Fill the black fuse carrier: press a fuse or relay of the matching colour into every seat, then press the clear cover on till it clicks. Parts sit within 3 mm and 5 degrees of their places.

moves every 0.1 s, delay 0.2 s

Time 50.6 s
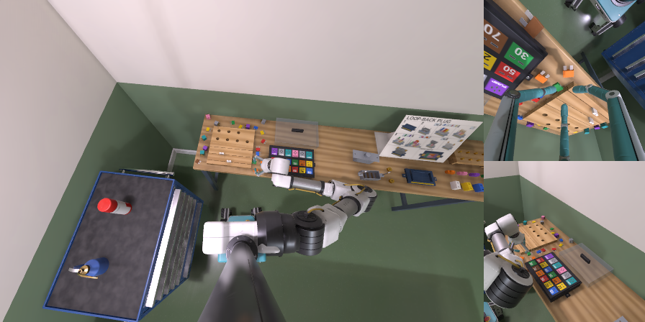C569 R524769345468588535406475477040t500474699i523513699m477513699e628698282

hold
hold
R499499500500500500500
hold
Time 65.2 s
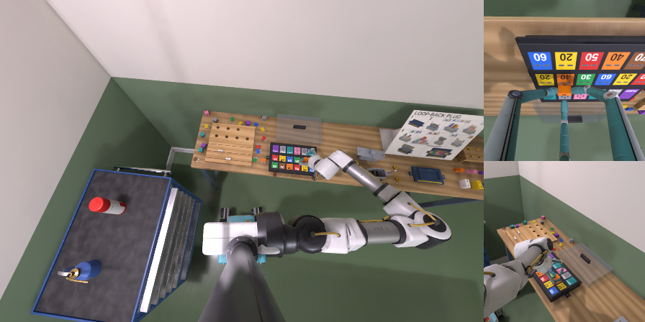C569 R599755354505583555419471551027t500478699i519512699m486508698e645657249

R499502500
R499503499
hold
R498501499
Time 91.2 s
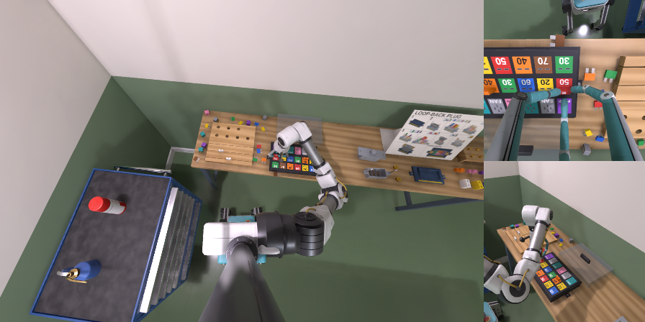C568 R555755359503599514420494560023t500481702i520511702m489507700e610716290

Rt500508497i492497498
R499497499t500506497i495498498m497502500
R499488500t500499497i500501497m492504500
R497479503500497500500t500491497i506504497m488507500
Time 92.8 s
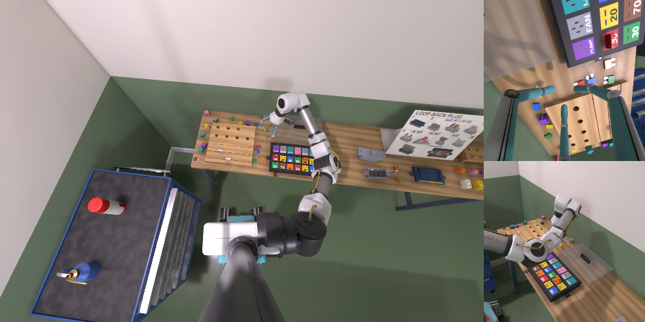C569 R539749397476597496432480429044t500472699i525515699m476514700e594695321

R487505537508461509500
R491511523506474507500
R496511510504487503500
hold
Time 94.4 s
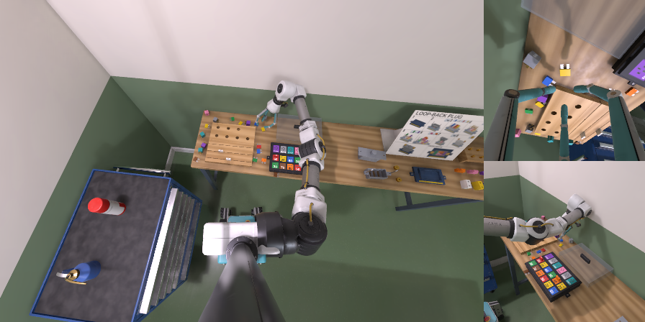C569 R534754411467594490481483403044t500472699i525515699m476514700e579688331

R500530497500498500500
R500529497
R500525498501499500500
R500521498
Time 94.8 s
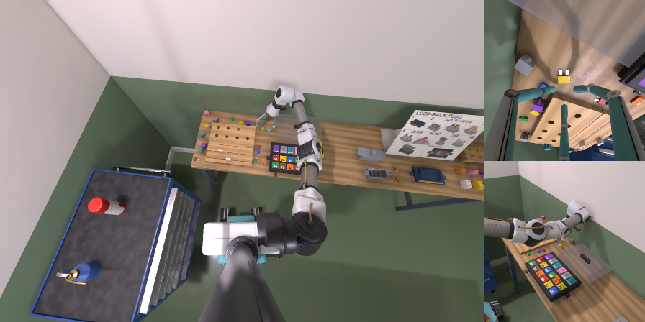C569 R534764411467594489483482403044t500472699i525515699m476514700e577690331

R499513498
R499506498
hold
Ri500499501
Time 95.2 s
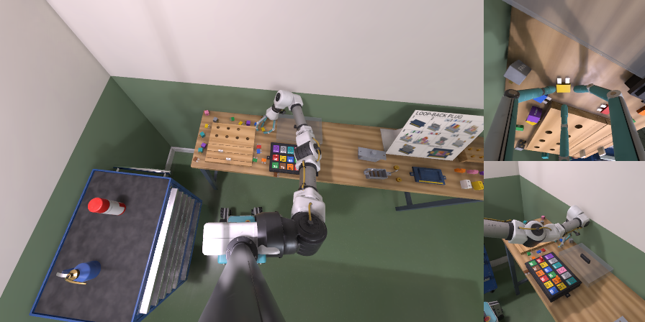C569 R535769410467594489484483403043t500472699i525515699m476514700e576692330

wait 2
Rt500504500i496497500m505497500
hold
Rt500504500i496497500m505497500
Rt500501500i499499500
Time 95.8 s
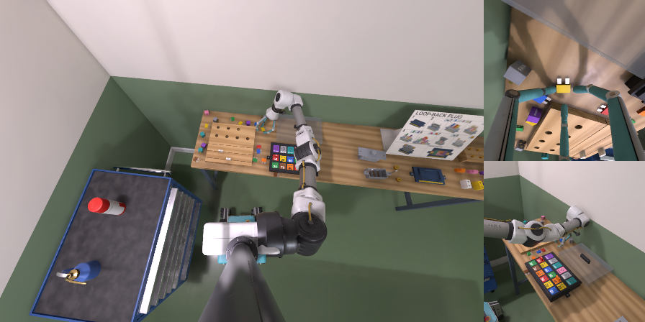C569 R535769411468594489483483403038t500475699i522514699m478512700e576692331

Rt500504499i495496499m505497498
Rm505497498
hold
hold
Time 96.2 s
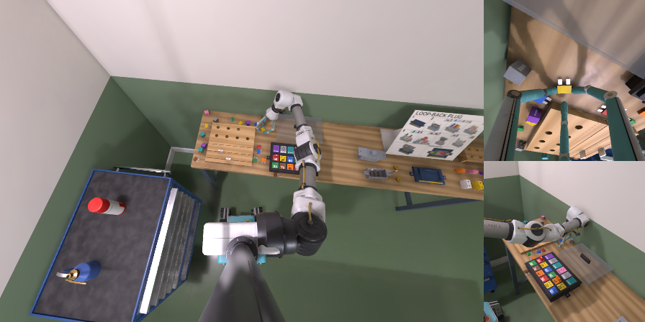C569 R535770411467594489483483403029t500478699i518512699m485509698e576692330

R499490497
R500483493500502502500i497496499
R504478480501508507500e534520477
R508479463501515512500e555537456
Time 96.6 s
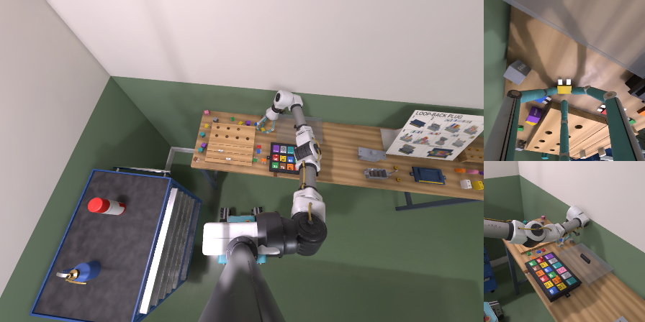C569 R535769410467594489483483403027t500478699i518512699m486508698e576692330

R513481444500521519500
R515481432498525523500
R514482430496524525500
R512484435495522524500
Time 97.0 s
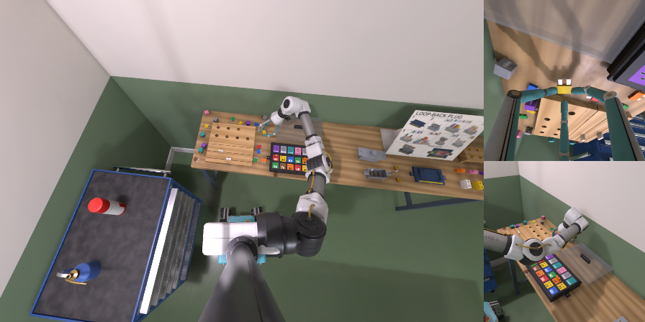C569 R536762399454589497470481407027t500478699i518512699m486508698e591702318

R508492451496516519500
R505500467497511513500
R506505483
R509506492
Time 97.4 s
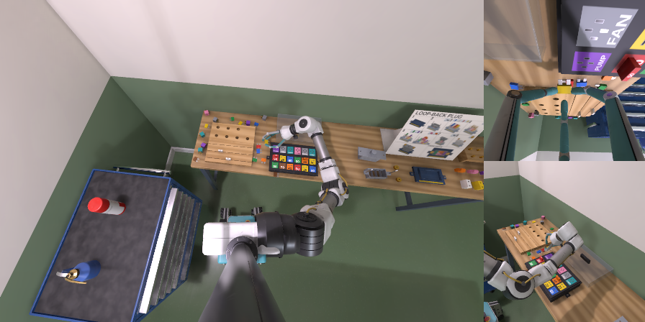C569 R538758380433574508454468417027t500478699i518512699m486508698e610714289

R509503496499500499500
R507499497499500495500
R503494498498499489500
R501490499498499484500t500504500i498495499
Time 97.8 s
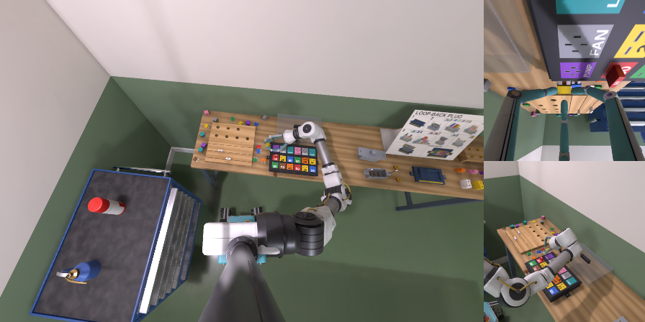C569 R541759378432573509453466418027t500478699i518512699m486508698e612715286

R500488499497500478500
R502488499497500474500e499480527
R503490498497500472500
R505493498497500472500
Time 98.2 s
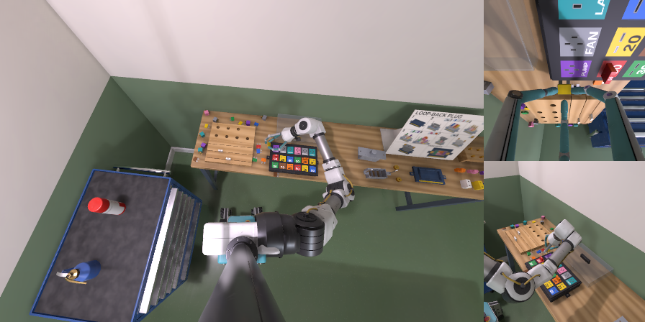C569 R543757378450586506447474419027t500478699i519512699m486508698e614709292

R504495499497500479500
R502496499498500487500
R499491499499501494500
R497485497500504498500
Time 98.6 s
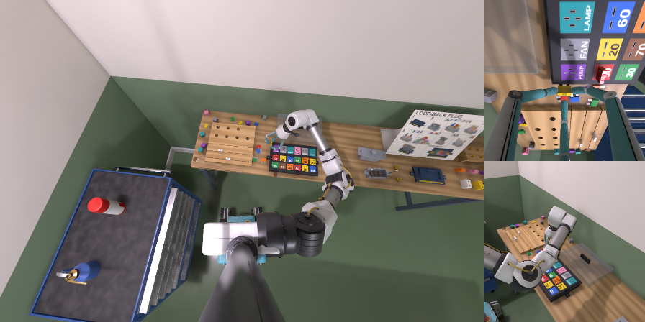C569 R546756377472596503442486420027t500478699i519511699m486508698e612704299

R502481491502517498500
R510484482503533496500
R517488474505547496500
R520490470506554497500
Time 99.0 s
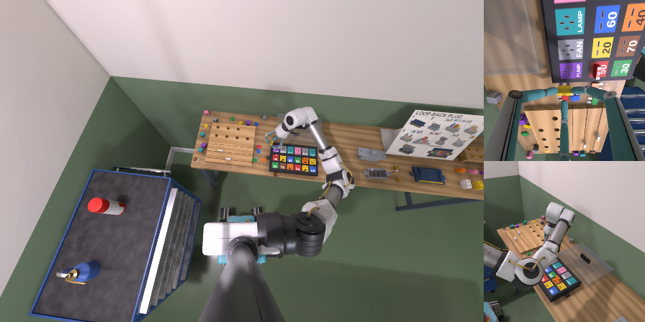C569 R547752376476597506434488426027t500478700i519511699m486508698e612703300

R521491470508556500500e526501457
R521491470509556503500
R521492470512556506500
R521492470513555508500
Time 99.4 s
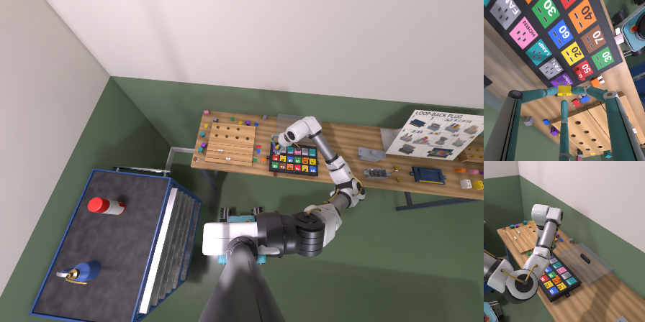C569 R554749369488596524403494475027t500478700i519511699m486508698e620702290

R520494471514552510500
R518496474514547511500
R512503480511535509500e507508463
R507509488507521506500e499515471
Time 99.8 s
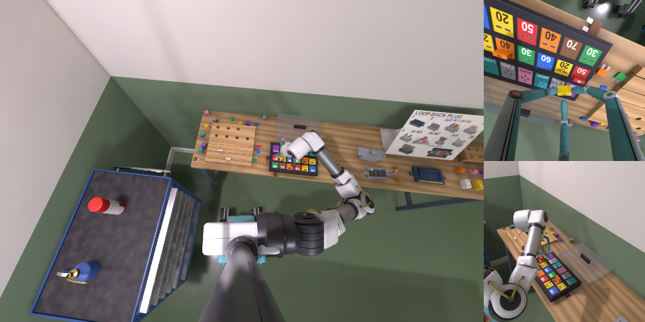C569 R563747360502590544409483538027t500478700i519511699m486508698e628703272

R502510494503510502500e496515481
Rt500503499i496496499e497509489
hold
hold
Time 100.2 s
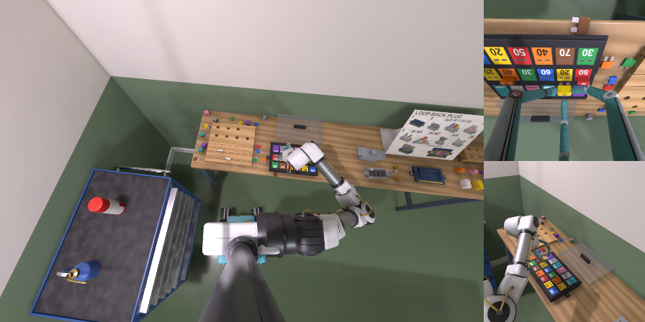C569 R565750357506587549419475553027t500478699i519511699m486508698e627707266

R499499499501500500500
hold
hold
hold
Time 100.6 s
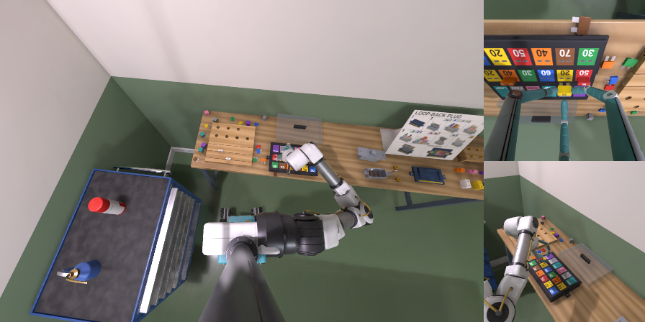C569 R566750357506587549419475553027t500478699i519512699m486508698e626708265

R498504498501500500500e502502492
R498508497502499500500e501505485
R498510497e498509483
R498508498502499500500e497509485
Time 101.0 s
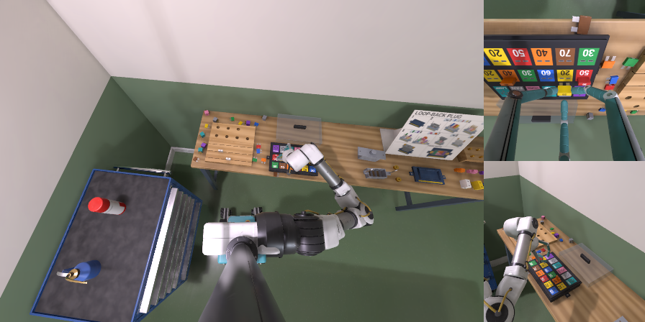C569 R565751357506586550419474553027t500478699i519512699m486508698e626709263

R499506500e497507490
R499504501
R499503501
R499502500
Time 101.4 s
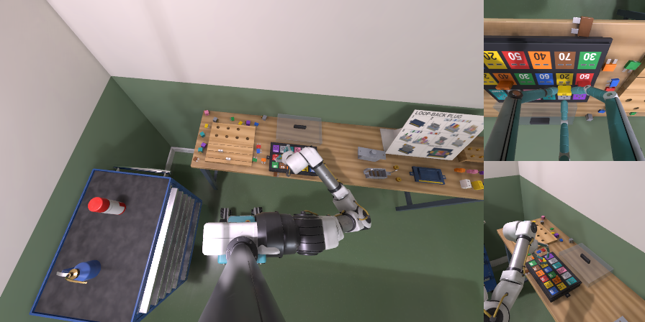C569 R565753357505585552419473552027t500478699i519512699m486508698e625711261

R499502500
R499501500
R499502499
R499502499
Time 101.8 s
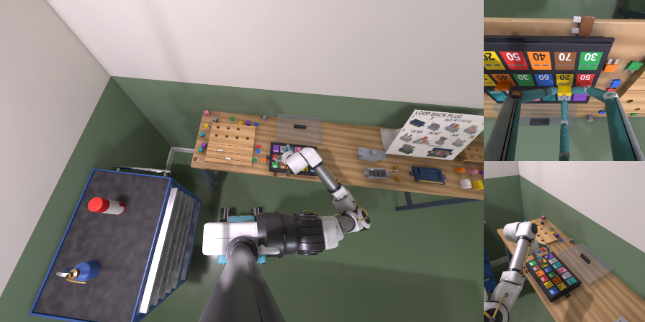C569 R565754358505585552419473552027t500478699i519512699m486508698e625712260

R499502498
hold
hold
hold
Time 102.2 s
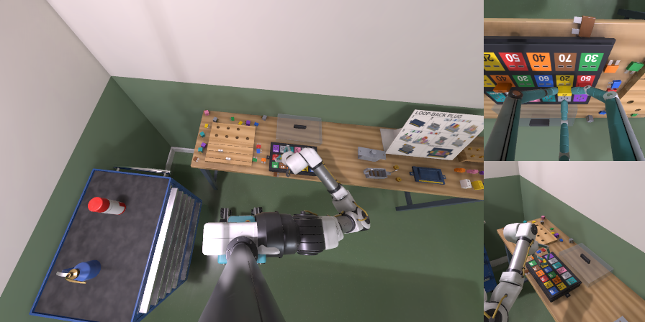C569 R565755358505585552419473552027t500479699i518512699m486508698e625712260

Rt500504499i495494498m503499500
R498500500t500509497i490491496m508496497
Rt500512496i486488494m511494496
R498500501
R498501500i487487495
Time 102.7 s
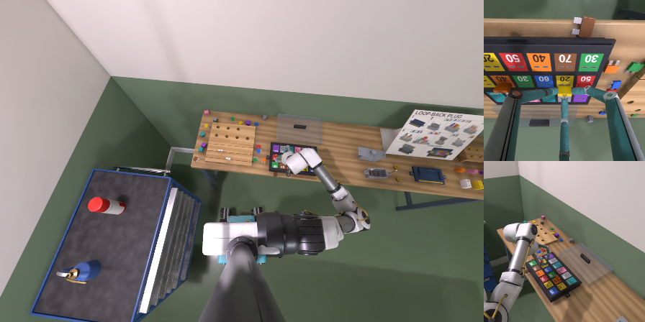C569 R565755358505585552419474552020t500480698i517513699m494504695e624712260

R498503500i487486495
R499505500
R499506500
R499506500
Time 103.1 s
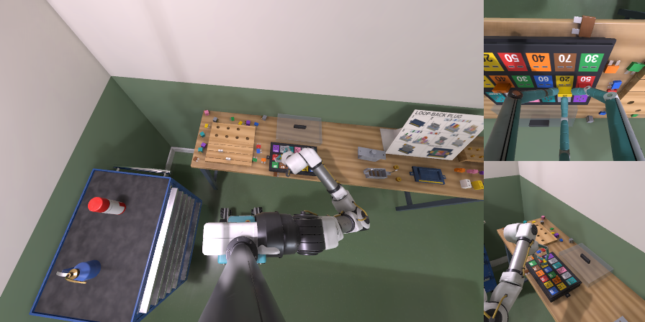C569 R565756358505585552419474552019t500480698i517513699m495503695e624713260

Ri489485495
hold
hold
R499502499t500505499i494492498m502499500
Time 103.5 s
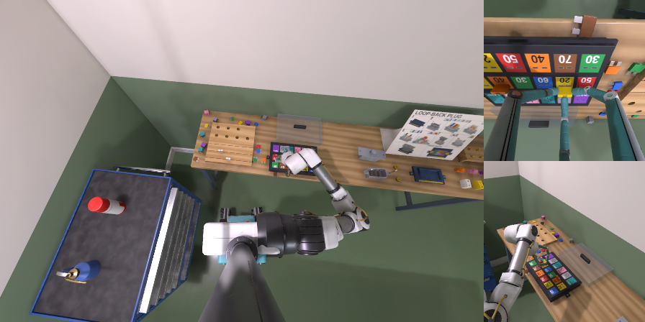C569 R565757358505585552419473552019t500480698i517513698m495503695e624713260

R499501499t500501500i500500501m500500501
R499500499t500499500i501500500m499500500
Rt500498500i501500500m499501500
R498498499
Ri501500500m499501500
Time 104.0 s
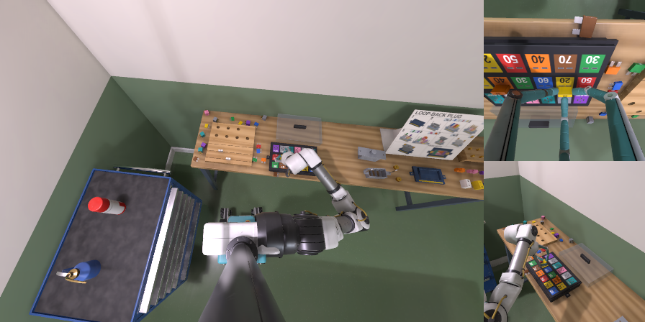C569 R565757358505585552419474552022t500479698i518514699m494504696e624713260

hold
hold
R499495499499500500500
R499491500497500501500
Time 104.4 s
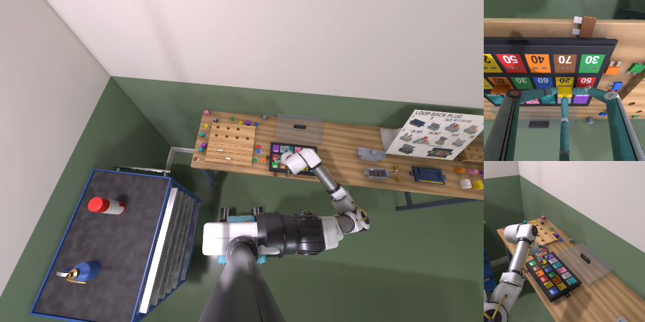C569 R565757358505585552419474552023t500478698i518514699m493505695e624713259

R499487501492500501500
R499485503486501501500
R498486503480501502500
R498488504477501502500t500501500
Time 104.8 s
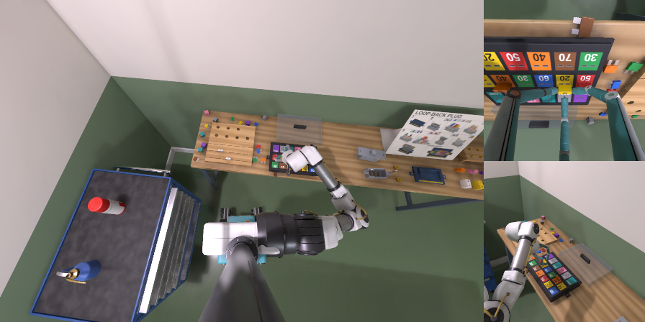C569 R565755358505588548419475553024t500478698i519514699m493505695e624713262

R499492504476500502500t500500501i500498500m492504502
R499495503478500502500i501498500m489506503
R499497502484500501500t500499501m490505503
Rm494503502
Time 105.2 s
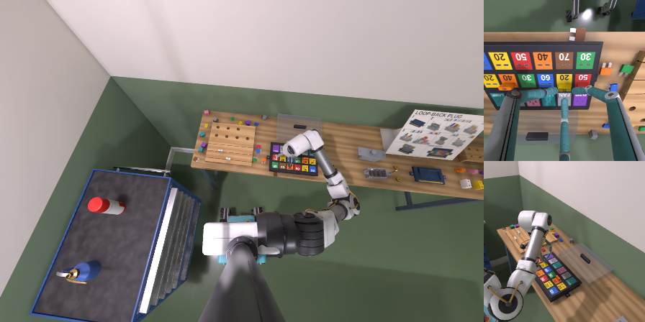C569 R565752358503597524420488559027t500478699i519513699m489507697e619714276

R499498499497500500500t500499500
hold
Rm499501500
hold
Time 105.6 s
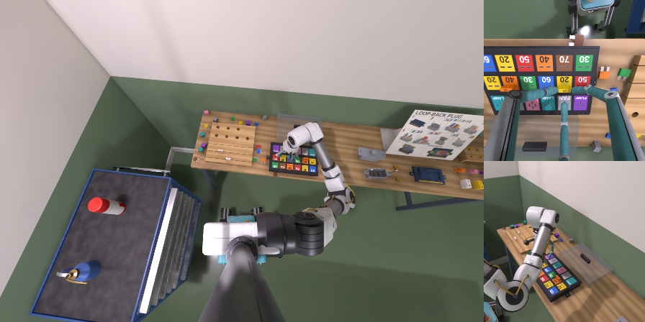C569 R565752357502599514420493560033t500477699i520512699m481511699e615714283

hold
R498500499t500502500i499499500m502499500
R498501499t500508500i494496500m507496500
Rt500501500i500499500m501499500
R499501499t500510497i487492496m513492496
Rt500502500i499499500m501499500
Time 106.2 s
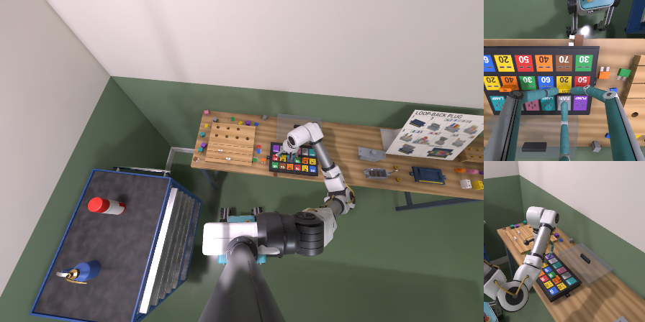C569 R565752357502599514420493560025t500482699i517510699m484509699e615714283

R499501499t500502501i498499501m502499501
R499504499t500500502i501500502m499501502
R499508499t500509497i489494496m512493496
R499511498t500524490i470483486m530482485
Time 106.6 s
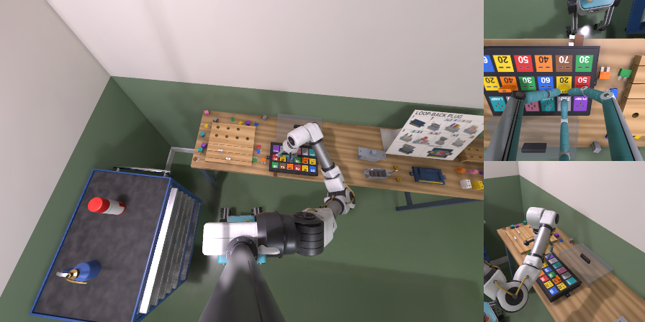C569 R565753357502599514420493560018t500484699i514508699m487507699e615714282

R499514498t500526489i468482483m533481482
Rt500493504i507505504m492505503
R499510499t500490506m492505504
Rt500488506
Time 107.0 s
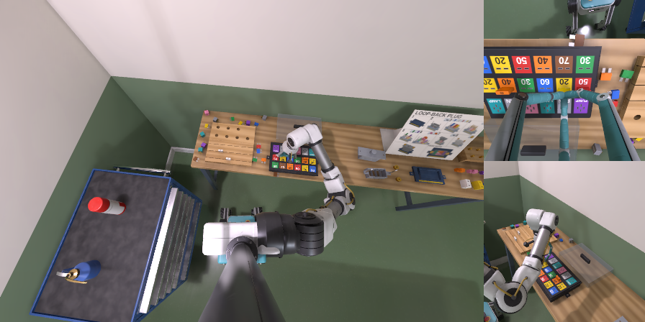C569 R565755358502599514420493560000t500495695i504502695m496502696e616714282

Rt500488506i507504504
Rt500487505i508504503
Rt500486506i508504504
R500502499t500480505i513507503m496503500
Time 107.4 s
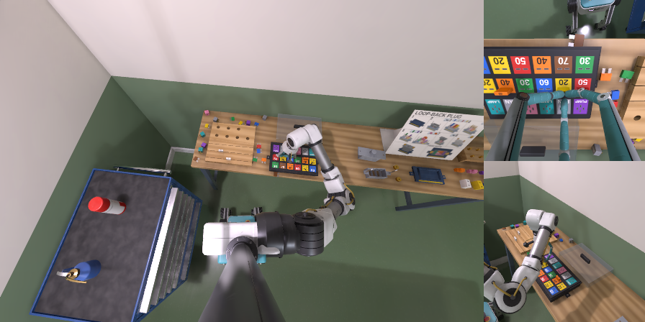C569 R565755358502599514420493560006t500493698i507504698m489506700e616715282

R499492499t500472504i520511503m491505500
R486485501t500466503i524514502m488507500
R461483505499499500500t500482500i511506500e482499530
R436484509499498500500t500504498i499500499e468499546
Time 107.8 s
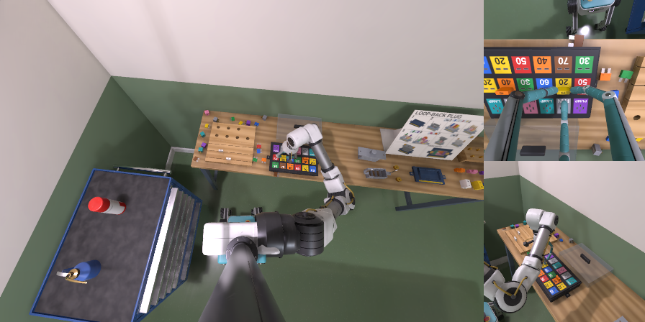C569 R565754357502599514420493560047t500465702i527515701m480511700e615714283

R420490512498497500500t500512498i494497499e454503554
R413494514498497500500t500510498i495497499e447503554
R411496513497497500500e443500553
R411497513497497500500e442494551
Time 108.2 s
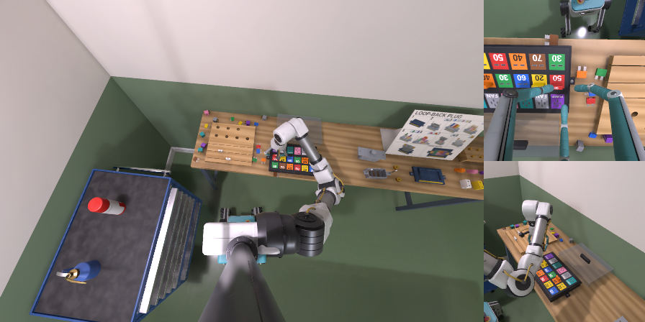C569 R545750360501599512419494558046t500469700i526515700m476514700e606715294

R411497513497497500500e439491546
R412498514498497501500e435492540
R412498515498497501500e430494533
R412498514498497501500e426494528
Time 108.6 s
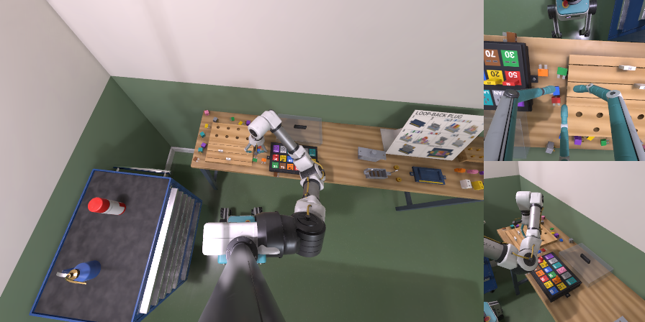C569 R517750365502600508417497556044t500472699i525514699m476514700e587714312

R411497513498497500500e422492523
R411497512498497500500
R411497512498497500500
R411497513498497501500e427470516
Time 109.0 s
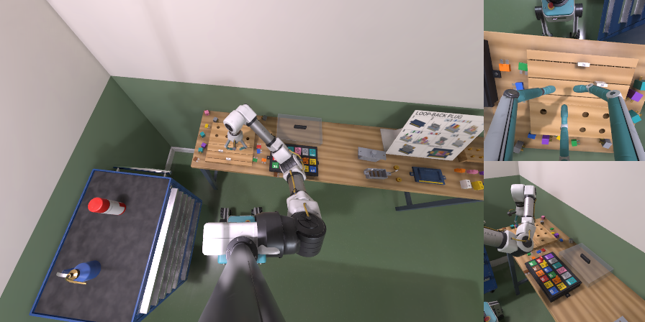C569 R489750369501600505415498553044t500472699i525514699m476514700e562711322

R412497513498497501500e429460516
R413498513499497501500e430450514
R415498513499498501500e427443509
R425497512499498501500
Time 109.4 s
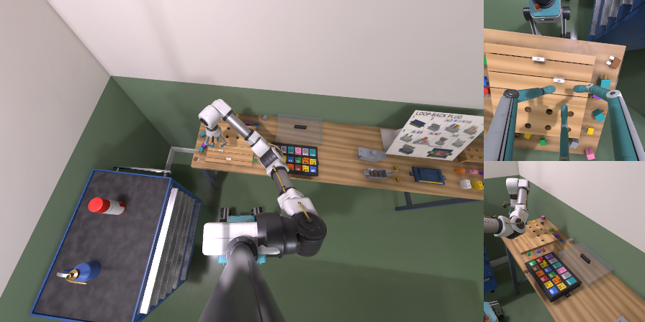C569 R461749374501600502413500550044t500472699i525514699m476514700e537703328

R440498509
R460498506500499501500
R479499502
hold
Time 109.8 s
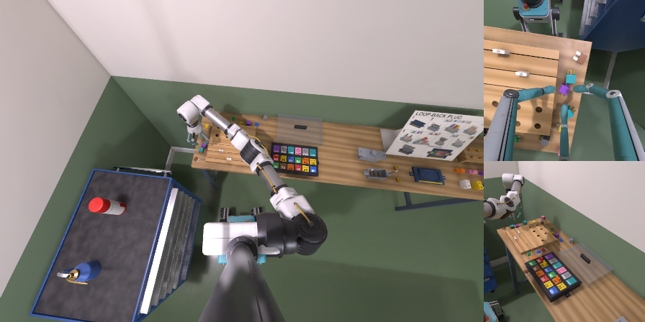C569 R437749378501600500412501548044t500472699i525514699m476514700e511683329

hold
hold
hold
hold
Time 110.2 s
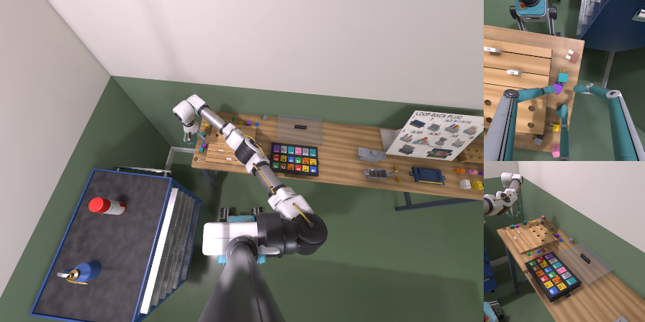C569 R434749378501600500412501548044t500472699i525514699m476514700e509681328

hold
R501499499
hold
R501499499
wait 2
Rt500505500i495497500m505497500
Rt500510500i490495500m510494500
Rt500511500i490494500m511494500
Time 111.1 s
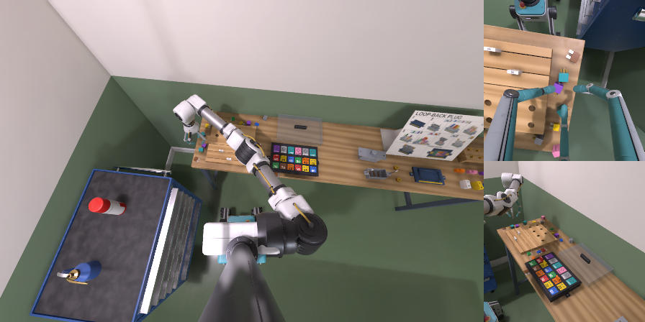C569 R435749379500600500412500548044t500472699i525514699m476514700e509682328

Rt500511500i490494500m511494500
Rt500510500i496497500m505497500
Rt500504501i496498500m505497500
Rt500501500m503498499
